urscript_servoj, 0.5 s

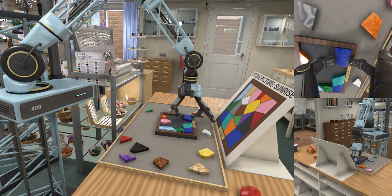R joints -50 41 -16 102 16 38 1, 600 414 34, 3 1 -100, 91 40 3, 33, tips 0 -30 158, 30 113 167, 0 26 160, -30 113 166. Torso joints 527. Camera 797 -408 383, -44 85 -30, 88 47 4
servoj([-0.8702, 0.7111, -0.2853, 1.7775, 0.2863, 0.6657, 0.0143])
rq_move(201)
set_thumb([0.000, -0.030, 0.158])
set_index([0.030, 0.113, 0.167])
set_middle([0.000, 0.026, 0.160])
set_ring([-0.030, 0.113, 0.166])
set_torso([0.527])

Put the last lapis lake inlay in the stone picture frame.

rq_move(192)
set_thumb([0.000, -0.033, 0.158])
set_index([0.030, 0.116, 0.165])
set_middle([0.000, 0.029, 0.160])
set_ring([-0.030, 0.115, 0.164])
